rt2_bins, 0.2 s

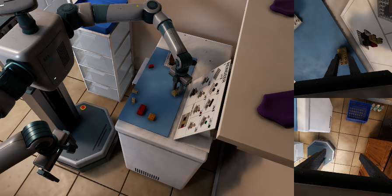R 393 -408 1082, 0 0 -100, 0 -100 0, 128. L 701 225 878, 0 0 -100, 89 -46 0, 30. Base. Camera 768 -540 1927, -17 52 -84, 94 34 1

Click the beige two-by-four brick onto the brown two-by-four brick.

0 128 128 128 128 128 128 0 128 130 138 128 128 124 255 128 128 128
